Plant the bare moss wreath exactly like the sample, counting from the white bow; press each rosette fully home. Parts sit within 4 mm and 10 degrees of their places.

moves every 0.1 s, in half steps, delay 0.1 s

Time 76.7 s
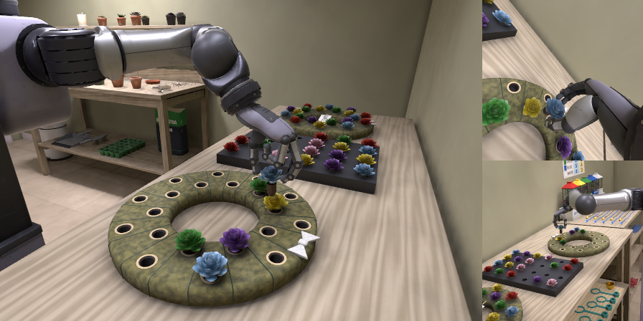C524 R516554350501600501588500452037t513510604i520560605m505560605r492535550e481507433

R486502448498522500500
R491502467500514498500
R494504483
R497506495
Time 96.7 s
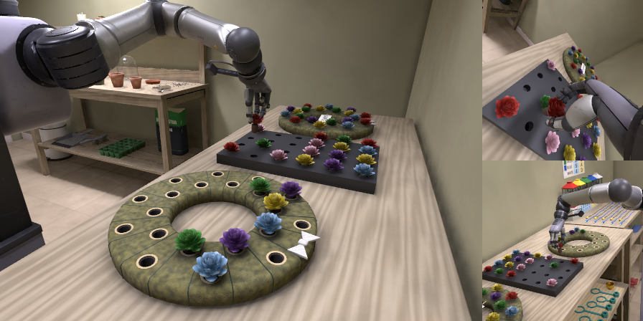C524 R513551431500600501547499588039t512512605i520563606m505565605r492535549e449491454

R535498400500556500500e548500475
R530498399500556498500e546502475
R526498398498556498500
R522498397498556498500
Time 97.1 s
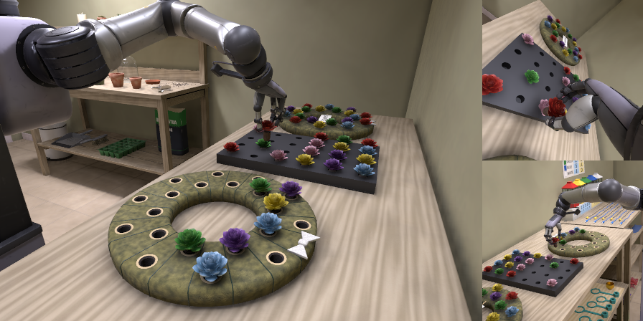C524 R520551412500600501577499564038t513513605i520563605m505564605r492535550e458491450

R517500396498556500500
R515498394500556500500e542506470
R511498395500556500500e542510468
R509498393500556500500
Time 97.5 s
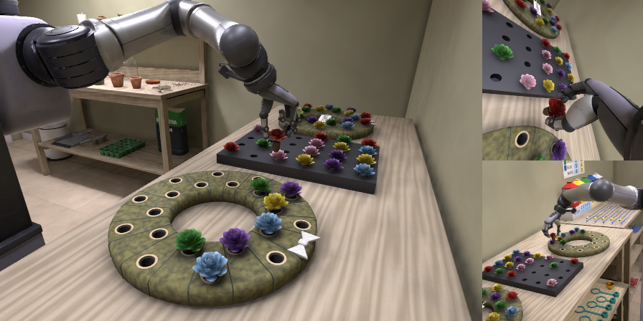C524 R523551393500600501594500535038t513513605i520563605m505564605r492535550e465491445

R505498394500558500500
R501498393498558498500t500506499i499496499m500498499
R495498395498556498500e537510463
R493498395498556498500e536512461
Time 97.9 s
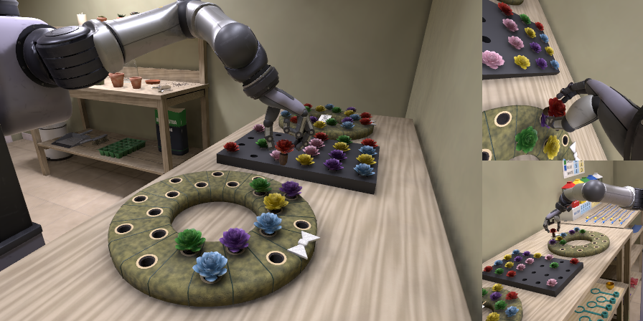C524 R525551377500600501600500506038t513513605i520563605m505564605r492535550e472492439

R489498396500556500500e536514461
R487502396500556500500
R483506395500556500500
R479510396498556500500
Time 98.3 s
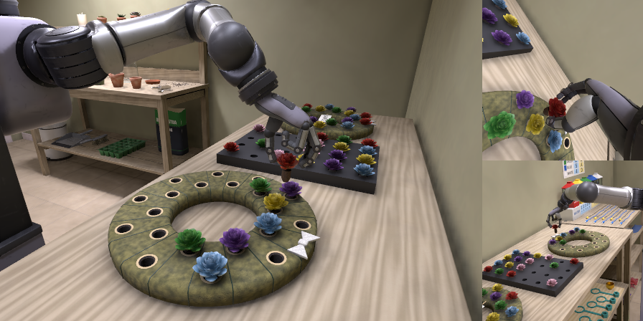C524 R523551357500600501595500469037t512513604i520562605m505564605r492535550e478494432

R477514397498556500500
R474516401498554500500
R473516408500550500500e530522450
R474512420500544500500e524518460
